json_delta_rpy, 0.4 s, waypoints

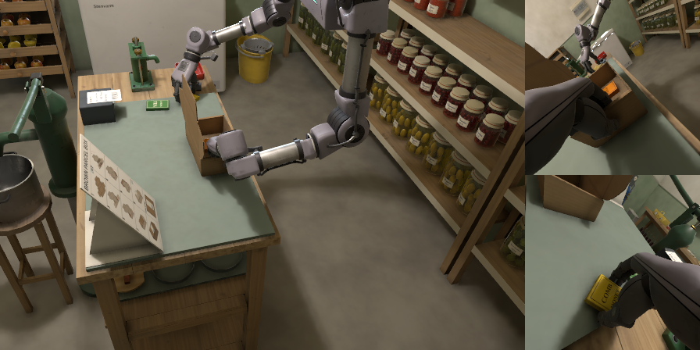R 392 -352 827, 0 0 -100, 68 73 0, 55, tips 15 11 125, 24 80 125, 5 80 125, -11 40 66, -27 38 59. L 326 100 854, 1 -17 -99, -5 98 -17, 4, tips 15 -41 123, 22 -61 124, 5 -61 124, -12 -43 55, -28 -40 51. Base. Camera 518 1134 1726, -22 -72 -66, -97 24 6

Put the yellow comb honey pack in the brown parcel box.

{"right": {"position": {"x": 0.0, "y": -0.3, "z": -0.3}, "rotation": {"roll": -0.1, "pitch": 0.0, "yaw": -0.6}, "grip": 0.38, "thumb": {"thumb_x": 1.0, "thumb_y": 14.4, "thumb_z": -1.1}, "index": {"index_x": -0.5, "index_y": -6.9, "index_z": -0.3}, "middle": {"middle_x": 0.0, "middle_y": -7.7, "middle_z": -1.2}, "ring": {"ring_x": 0.0, "ring_y": 0.0, "ring_z": -4.5}, "little": {"little_x": 0.0, "little_y": 0.0, "little_z": -3.5}}, "left": {"position": {"x": 0.8, "y": 0.5, "z": -0.1}, "rotation": {"roll": 0.1, "pitch": 0.2, "yaw": 0.0}, "grip": 0.00, "thumb": {"thumb_x": 1.9, "thumb_y": -13.6, "thumb_z": -5.7}, "index": {"index_x": -1.2, "index_y": 9.3, "index_z": -2.7}, "middle": {"middle_x": 0.0, "middle_y": 6.8, "middle_z": -2.5}, "ring": {"ring_x": 0.1, "ring_y": 0.1, "ring_z": 0.0}, "little": {"little_x": 0.2, "little_y": -0.1, "little_z": 0.0}}, "base": {"forward": 0.0, "left": 0.4, "turn_left": -0.1}}
